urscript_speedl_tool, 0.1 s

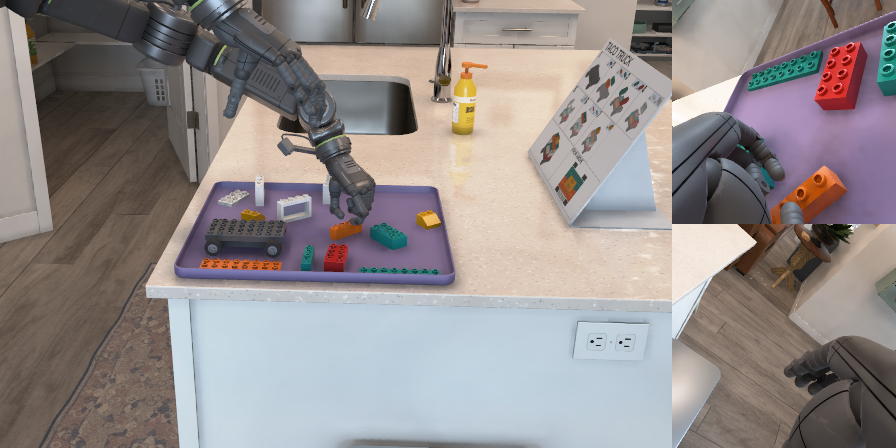R -68 249 893, 0 100 0, 99 0 -15, 81, tips 13 -10 103, 18 89 104, 3 90 105, -11 90 102, -24 88 86. L 27 561 1306, 0 100 0, -67 0 74, 10, tips 14 -23 90, 15 -55 90, 5 -36 62, -8 -34 55, -18 -33 50. Base. Camera 588, 0 40 92, 100 -1 0

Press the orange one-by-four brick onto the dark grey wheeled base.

speedl(in_tool([0.000, 0.000, 0.000, 0.00, 0.00, 0.00]), a=5) # right
rq_move(0) # right
set_thumb([0.000, 0.000, 0.000]) # right
set_index([0.000, 0.000, 0.000]) # right
set_middle([0.000, 0.000, 0.000]) # right
set_ring([0.000, 0.000, 0.000]) # right
set_little([0.000, 0.000, 0.000]) # right
speedl(in_tool([-0.002, 0.001, 0.025, 0.00, 0.00, 0.00]), a=5) # left
rq_move(235) # left
set_thumb([0.000, -0.014, -0.003]) # left
set_index([0.000, 0.014, 0.002]) # left
set_middle([0.000, 0.000, 0.000]) # left
set_ring([0.000, 0.001, 0.012]) # left
set_little([0.000, 0.000, 0.000]) # left
set_base([0.000, 0.000, 0.00])
